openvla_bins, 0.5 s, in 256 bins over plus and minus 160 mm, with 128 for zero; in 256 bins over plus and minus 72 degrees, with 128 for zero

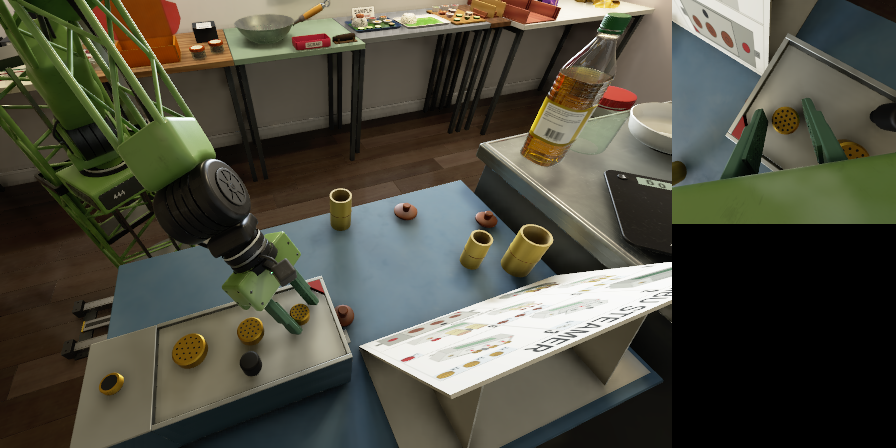R -51 152 508, 50 74 44, -43 66 -62, 45. Base. Camera 1508, -1 -69 -72

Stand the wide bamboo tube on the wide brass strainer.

151 94 117 128 128 128 131 128 128 128
